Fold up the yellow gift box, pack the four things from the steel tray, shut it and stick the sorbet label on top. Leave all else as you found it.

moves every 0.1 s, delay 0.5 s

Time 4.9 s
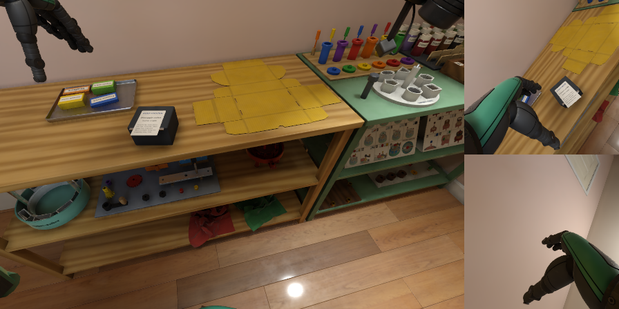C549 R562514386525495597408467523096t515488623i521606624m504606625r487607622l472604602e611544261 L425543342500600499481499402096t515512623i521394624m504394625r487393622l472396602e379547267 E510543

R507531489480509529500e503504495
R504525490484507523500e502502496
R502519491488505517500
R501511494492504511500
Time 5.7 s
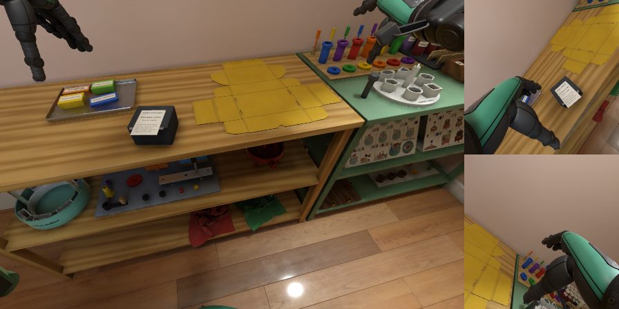C549 R576550379500579561487439578096t515488623i521606624m504606625r487607622l472604602e614549255 L425543342500600499481499402096t515512623i521394624m504394625r487393622l472396602e379547266 E510543

hold
L507501506502501499500t500495501i500505501m500505500r500505500l500503502
L521503519506503498500t500490501i500510501m500511500r500511500l500508504
L533506530510504497500t500489501i500512501m500512500r500512500l500509504
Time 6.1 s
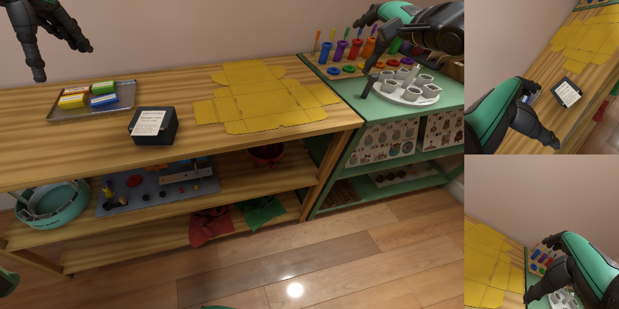C549 R576553378495582557494443582096t515488623i521606624m504606625r487607622l472604602e614549255 L425543342500600499481499402096t515512623i521394624m504394625r487393622l472396602e379547267 E510543

L538507534512505496500t500487500i500512500m500512500r500512500l501508504
L538507535512505496500t500494500i500503500m500502500r500506500
L538506534512505496500t500491501i500504500m500503500r500506500l500505502
L538506534513505496500t500497500i500501500m500502500r500501500l500506502
L537507534513505496500t500496500i500504500m500505500r500504500l500504501
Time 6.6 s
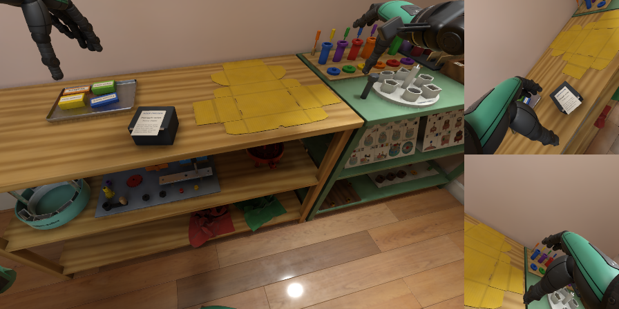C549 R576553378495582557494443582096t515488623i521606624m504606625r487607622l472604602e614549255 L432544349502600507478507403084t515503624i521404626m504403625r488403622l472403606e383550272 E510543

L537508535513504496500i500504500m500505500
L537507535513504496500t500494500i500504500m500502500
L538507535513505496500t501481499i500510500m500505500
L537507535512505496500t500499500i500501500m500501500
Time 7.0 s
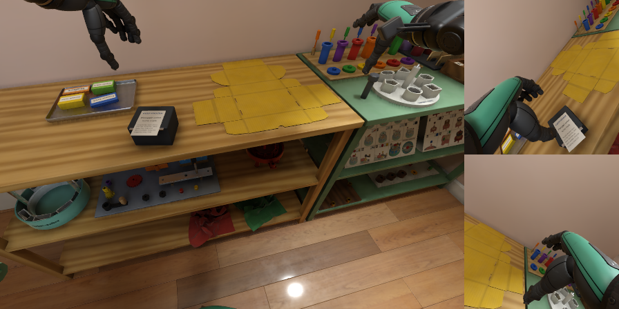C549 R576553378495582557494443582096t515488623i521606624m504606625r487607622l472604602e614549255 L448547364509597523472524407069t515493625i521410626m504409625r488411622l472409609e391557281 E510543

L537508535512505496500t500506500i500498500m500501500
L537508535513505496500
L531507528511504496500
L516504515
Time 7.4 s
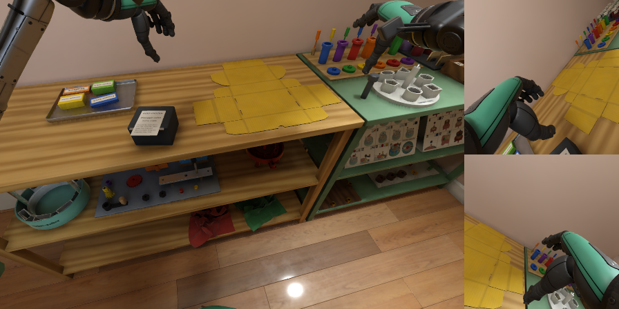C549 R576553378495582557494443582096t515488623i521606624m504606625r487607622l472604602e614549255 L464549379516591538467541415057t515487625i521416626m504413625r488413622l472411609e401563288 E510543

hold
hold
hold
hold
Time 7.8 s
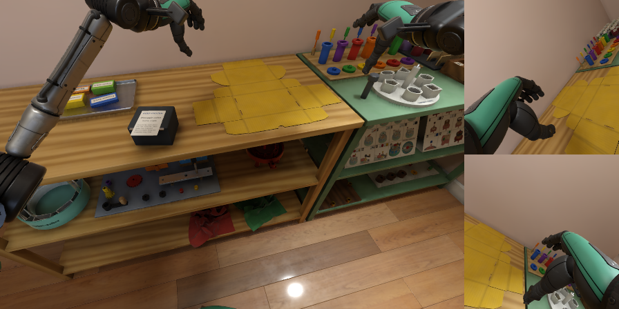C549 R576553378495582557494443582096t515488623i521606624m504606625r487607622l472604602e614549255 L480552392524583550464556425063t515492625i521414626m504414625r488413622l472411609e412568293 E510543

hold
B503496503
B508488510
R501500500 B515479518
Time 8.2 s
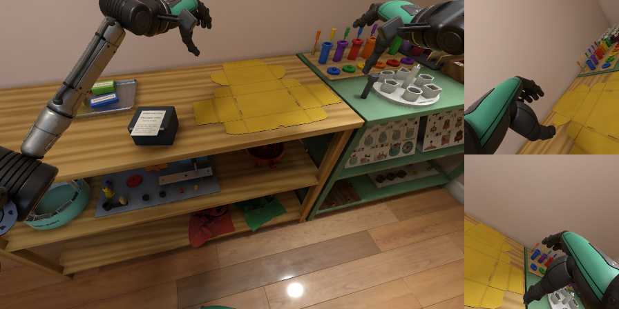C549 R576553378495582557494442582096t515488623i521606624m504606625r487607622l472604602e614549255 L481552394525582551465557426063t515492625i521414626m504414625r488413622l472411609e413568293 E510543

B521470525
L505501502500500501500 B527463531
B532456536
B536451541
B539447545
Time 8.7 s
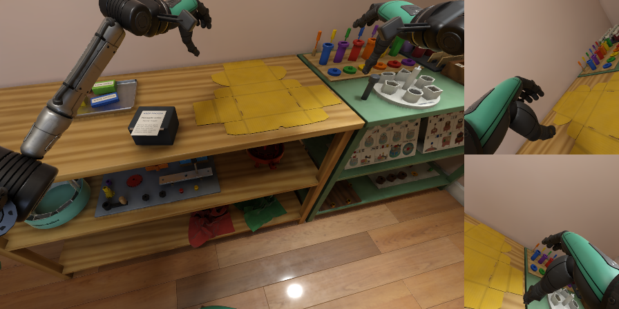C549 R576552378496582558493442581096t515488623i521606624m504606625r487607622l472604602e617549257 L481552394525582552465558426063t515492625i521414626m504414625r488413622l472411609e416569294 E510543

B541445547
B542445547
B541446546
B539448544
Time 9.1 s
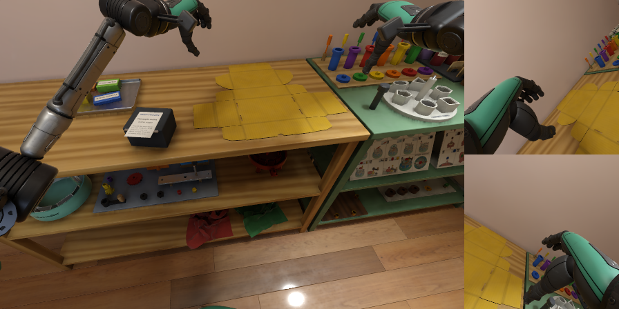C549 R576553378495582557494442582096t515488623i521606624m504606625r487607622l472604602e617549258 L481552394525582552465557426063t515492625i521414626m504414625r488413622l472411609e415568294 E510543

B535451541
B531457537
B526464531
L498499499 B521471524
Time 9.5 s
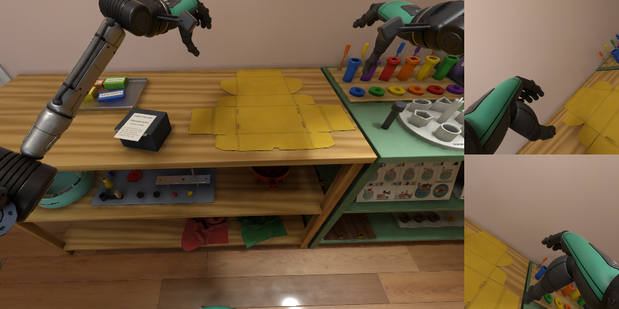C549 R576553378495582557494442582096t515488623i521606624m504606625r487607622l472604602e616549258 L480552394524582552464557426063t515492625i521414626m504414625r488413622l472411609e415568294 E510543

B515479517
B508489509
hold
hold
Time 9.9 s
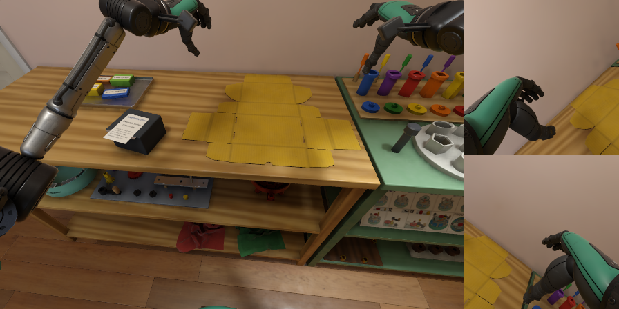C549 R576553378495582557494443582096t515488623i521606624m504606625r487607622l472604602e615549257 L480552394524582552464557426063t515492625i521414626m504414625r488413622l472411609e413568293 E510543

hold
hold
hold
hold
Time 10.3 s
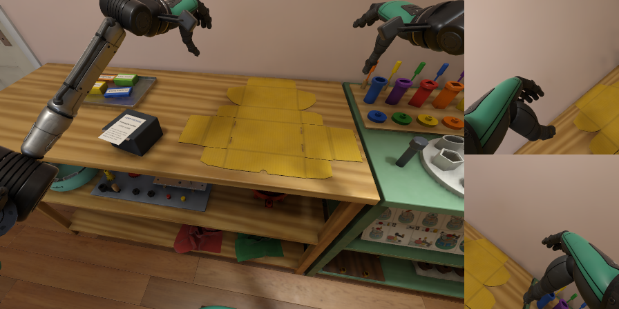C549 R576553378495582557494443582096t515488623i521606624m504606625r487607622l472604602e613549254 L481552394524582551464557426063t515492625i521414626m504414625r488413622l472411609e412568293 E510543

hold
hold
R501519508t500502501i500498501m500497500r500497500l500498501 L501519507
R504539517t500508501i500492501m500492500r500492500l500494503 L503540516
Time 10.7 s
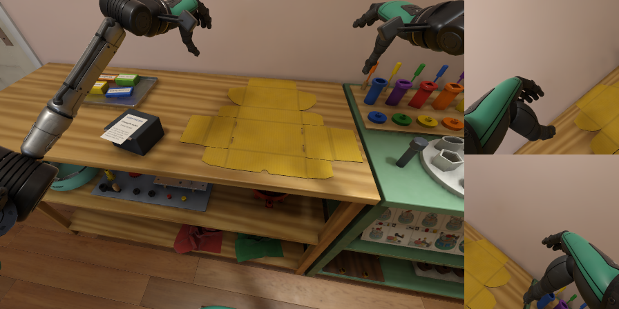C549 R576553378495582557494442582096t515488623i521606624m504606625r487607622l472604602e614549255 L481552394525582552465557426063t515492625i521414626m504414625r488413622l472411609e414568294 E510543

R505553522t500511501i500489501m500488500r500488500l500492504 L505554521
R505551522t500512500i500487500m500488500r500488500 L504553521
R504551519t500512500i500489500m500488500r500488500l501496502 L503551518500499500500
R504550517t500505500i500498500m500499500r500494500l501494503 L503550516
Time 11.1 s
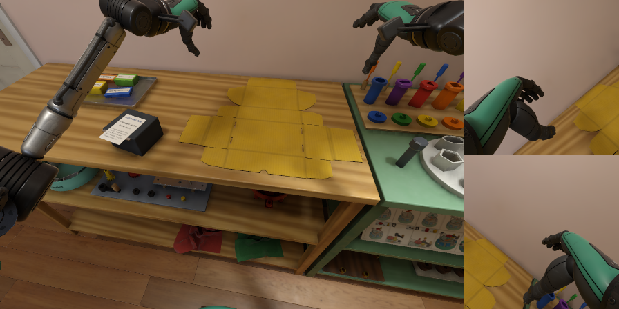C549 R576553378495582558494442581096t515488623i521606624m504606625r487607622l472604602e614550255 L481552394525582552465557426063t515492625i521414626m504414625r488413622l472411609e414569293 E510543

R504550516t500516500i500492500m500495500r500495500l501492503 L503551515
R504551516501499500500t500503500i500497500m500496500l500495502 L502552515
R503552514t500510500i500495500m500496500l500497501 L502553513
R503550510t500496500i500501500m500498500 L501550510501499500500
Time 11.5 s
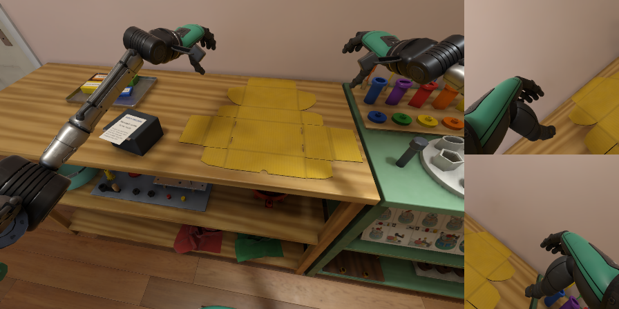C549 R577574386495582557494443582077t515500624i521592625m504593625r488593622l472597606e608558259 L482573402525582551465557426063t515492625i521414626m504414625r488413622l472411609e418575291 E510543

R502536505 L501537504
R501521502i500501500 L500521500
R500513500 L500512499
R499511499 L500511499
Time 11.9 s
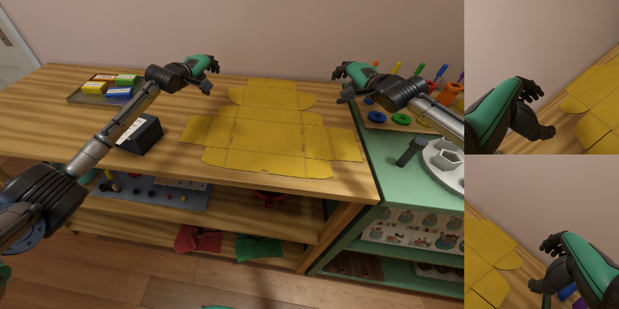C549 R579595393494582557493442581060t515511624i521585625m504587625r488587622l473588609e601565264 L484595409524582551465557426063t515492625i521414626m504414625r488413622l472411609e424578292 E510543

R500507500 L500507500
hold
hold
hold
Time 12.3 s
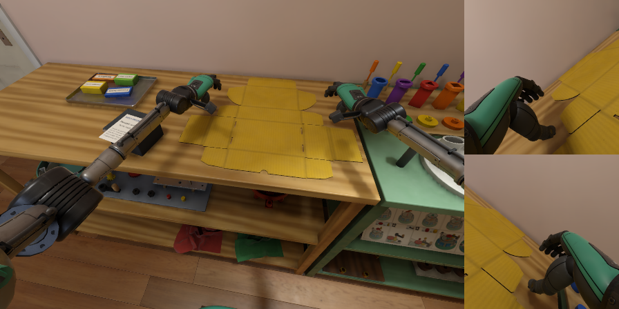C549 R579609395494582557493442581063t515509624i521586625m504586625r488587622l473588609e596568266 L484608410524582552466558426063t515492625i521414626m504414625r488413622l472411609e427580291 E510543

hold
hold
R500501499 L500501500
R500502499 L500502500
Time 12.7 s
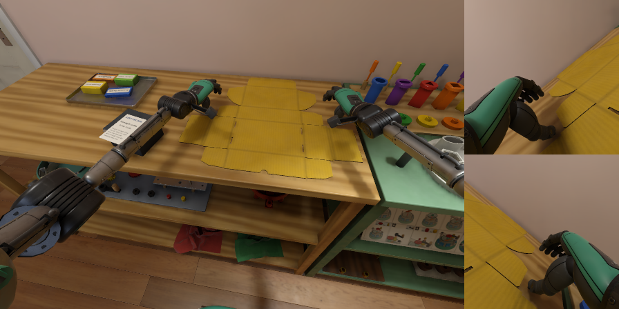C549 R579611395495582557493442581063t515508624i521586625m504586625r488587622l473588609e595569266 L484611410524582552466557426063t515492625i521414626m504414625r488413622l472411609e428580291 E510543

R500503500 L500503500
R500503500 L500503500
R500503500 L500504499
R500503500 L500504499
R500503500 L500504500
R500504500 L500504501
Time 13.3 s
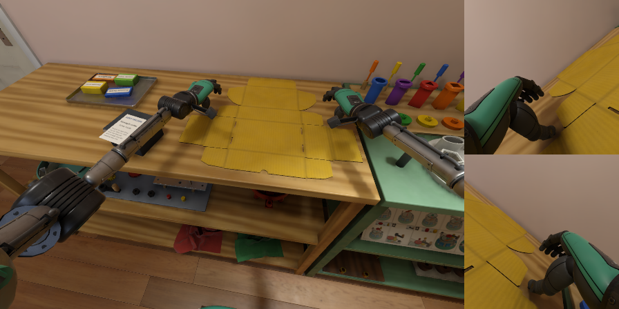C549 R579612395495582557493442581063t515508624i521586625m504586625r488587622l473588609e595569266 L484612410524582552466558426063t515492625i521414626m504414625r488413622l472411609e428580291 E510543

Rt500499500 Lt500502500
Rt500498500 L500504500
Rt500497500 Lt500503500
hold
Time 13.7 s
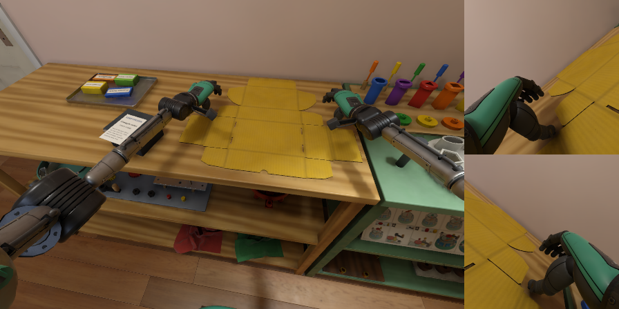C549 R580613395495582558493442581063t515508624i521586625m504586625r488587622l473588609e595569266 L484612410524582552466558426062t515491625i521414626m504414625r488413622l472411609e428581292 E510543

Rt500496500 L500504501
R498503500 L501504499t500504500
R494503497 L504504494
R491503490499500499500t501495500 L505504487t501505500
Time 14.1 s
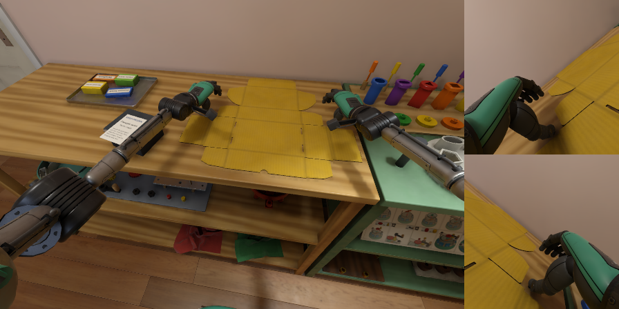C549 R579613395494582557493442581062t515510624i521586625m504586625r488587622l473588609e595569267 L484612411524582552465558426061t515490625i521414626m504414625r488413622l472411609e428581292 E510543

R492503480 L502503479t502507500
R495503474t502493500 L498503473t502508499
R496502471t503492500 L496503471t503509499
R496502472 L496503471
R496503472t502491500 L496503472t502509500
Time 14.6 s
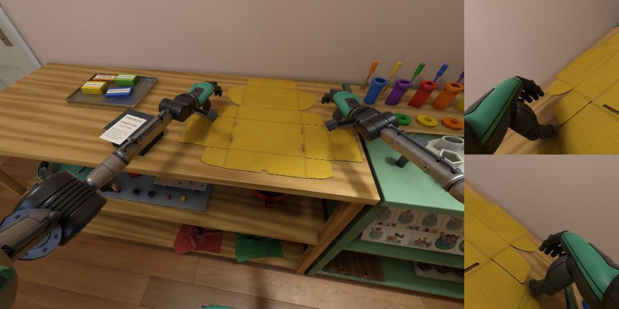C549 R577613393495582557492443582060t513511624i521586625m504586625r488587622l473588609e595572264 L485612408524582552466558426059t513489624i521414626m504414625r488413622l472411609e428583289 E510543

R496503472 L496504472t502509500
R496503472t501491500 L496504472
R495504472t501491500 L497504472t501509500
R496504472t501491500 L497504472
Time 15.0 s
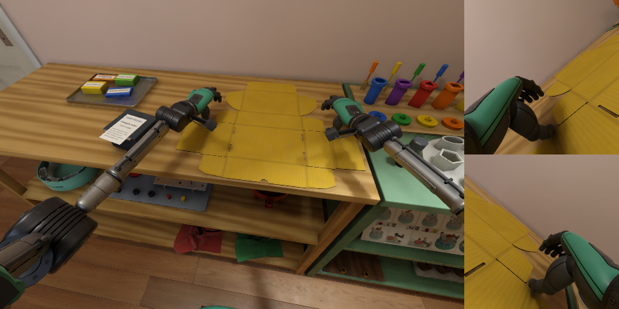C549 R575613383495582557492443582061t515510624i521586625m504586625r488587622l473588609e599579253 L484612397524582553466558426061t515490624i521414626m504414625r488413622l472411609e423590280 E510543

R495503472t501490499 L496504472
R496503472 L496504471
R495503472t501490499 L496504471
R496503472t501490499 L497504472t501509500
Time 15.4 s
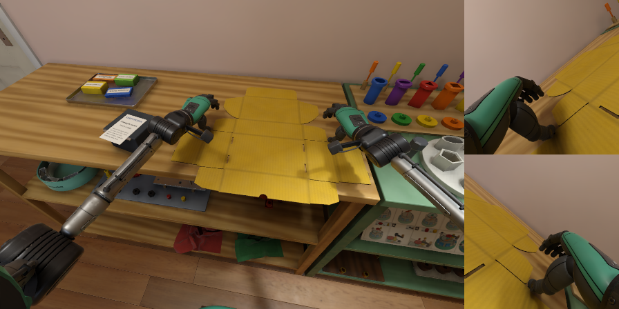C549 R574613372495582557493443582062t515509625i521586625m504586625r488587622l473588609e602583243 L482612386524581553466558426062t516491624i521414626m504414625r488413622l472411609e419595271 E510543

R496503478 L497504478
R498503488 L499504488
Rt500491500 Lt501509499
hold
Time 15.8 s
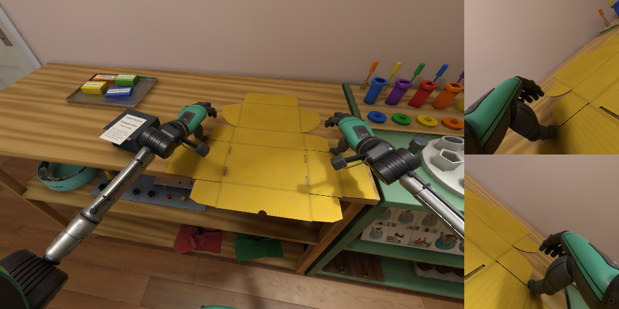C549 R572613360495582557493443582063t515508624i521586625m504586625r488587622l473588609e605585233 L480612375524581553466558426063t515492624i521414626m504414625r488413622l472411609e415598261 E510543

Rt500492500
R500502501498496499500 L502499499498504502500t500509499
R500499502495489497500 L506490496496510505500
R501496503493485495500t500493499 L509484494495515507500
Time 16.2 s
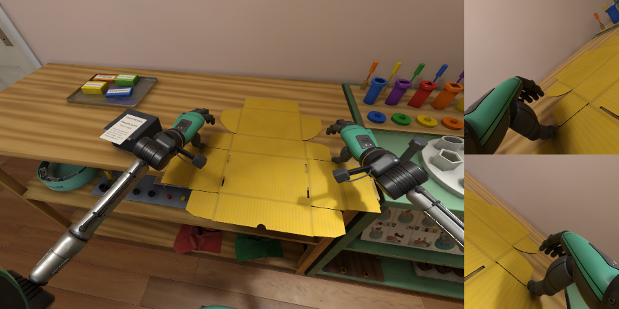C549 R571613355495582557493443582064t516507624i521586625m504586625r488587622l473588609e606586228 L479612369524581553466558426063t515492625i521414626m504414625r488413622l472411609e413599256 E510543

R503493503492484494500t500495499 L513484490494517508500t500497500
R502491502491483495500t500502500 L515488487494517508500t500493501
R502490502491483495500t500506500 L517491485494517508500t500493501
R501491503492484495500t500507501 L518495484494518508500
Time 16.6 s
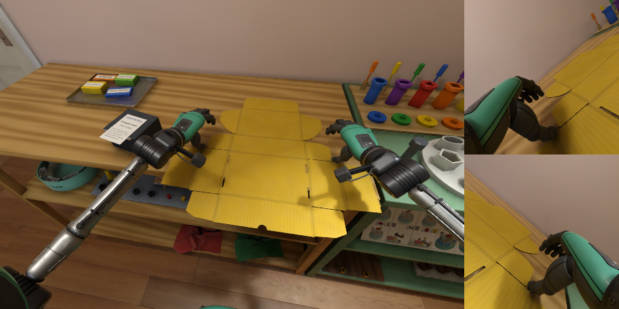C549 R570612355493584554486446583066t515505625i521586625m504586625r488587622l473588609e610581230 L481611368524584549460555427069t515498624i521414626m504414625r488413622l472411609e409595259 E510543

R498492503492483495500 L519497484494518508500
R494494503491483495500 L519499485494517508500
R491497502492482496500 L520500485494517508500
R491499502492482496500 L520501485494517509500
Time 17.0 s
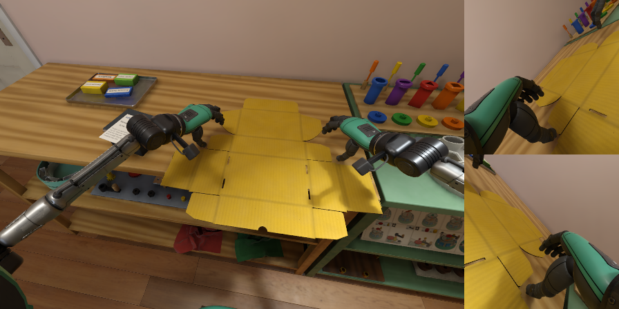C549 R570610355489590541462458582069t516503624i521586625m504586625r488587622l473588609e618561239 L486606362524590536437543435065t515495624i521414626m504414625r488413622l472411609e401584269 E510543

R491501501492482495500 L519502485494517509500
R492501501492483494500 L519504485494517508500
R492504501492483495500 L519506485494517508500
R493504501492483495500 L519507485494517508500
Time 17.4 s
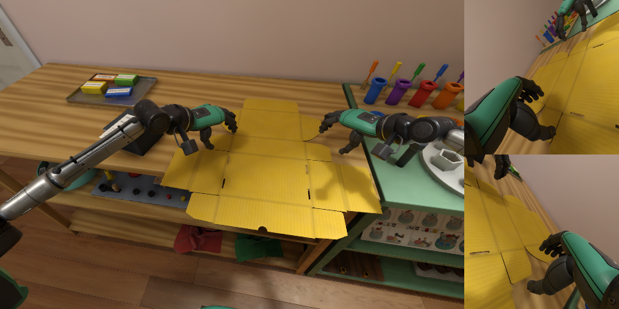C549 R569608356487595528441470575064t516507625i521586625m504586625r488587622l473588609e617557247 L494606355520595523418529450064t515493625i521414626m504414625r488413622l472411609e402578277 E510543

R493504501492483495500 L518509485494517508500
R495503500494487495500 L516512487494517508500
L514516489494517508500
R500500500499499499500 L510517492495513507500
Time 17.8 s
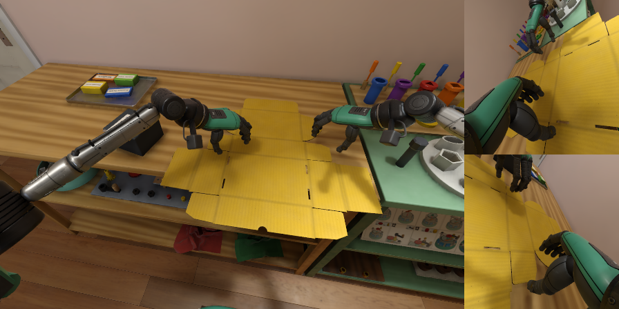C549 R565609356489599513422483560064t516507625i521586625m504586625r488587622l473588609e611557256 L502608348512599511406515471064t515493625i521414626m504414625r488413622l472411609e409577285 E510543

L505514496
L501512499500502501500
L499512500
L499511499
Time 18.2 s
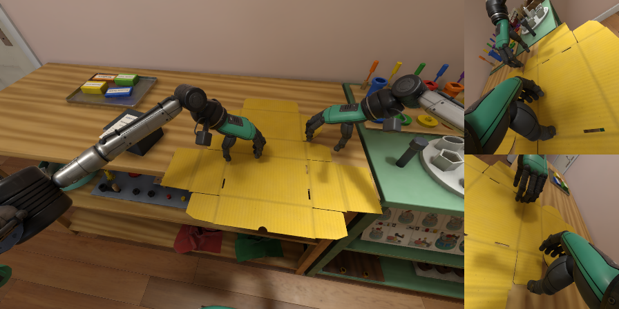C549 R563611356494600504412493546064t516507625i521586625m504586625r488587622l473588609e605557264 L508613342502600501400502494064t515493625i521414626m504414625r488413622l472411609e419576291 E510543

L499511499
Lt500499500
hold
Lm500498501
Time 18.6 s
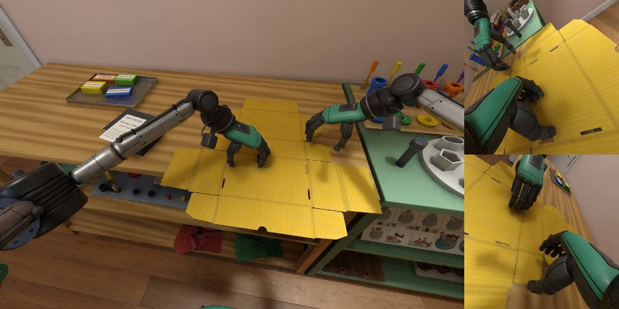C549 R564611356494600503412493547064t516507625i521586625m504586625r488587622l473588609e604557264 L509617342499600500400499501063t515493625i521414625m504415625r488413622l472411609e422577292 E510543

hold
Lt500498500
R501501502 Lm500497501
hold
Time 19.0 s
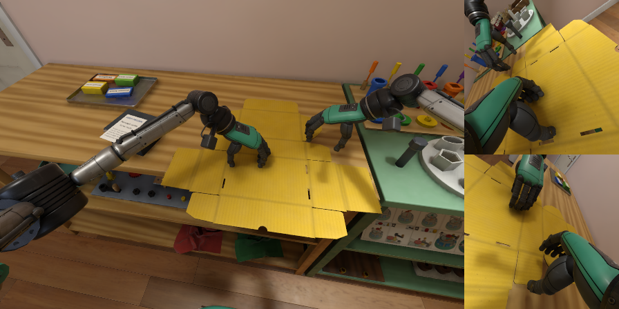C549 R564611356494600503412493547064t516507625i521586625m504586625r488587622l473588609e605557265 L509617342500600500400500501063t515493624i521415625m504415625r488413622l472411609e422577292 E510543

hold
Lt500497500
Li501498500
Lm500496501
L499512500
L499514499499500501500m500496502
Lt499497500
L499515499
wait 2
R501501504 L499515501t499496501m499495502 B499500500
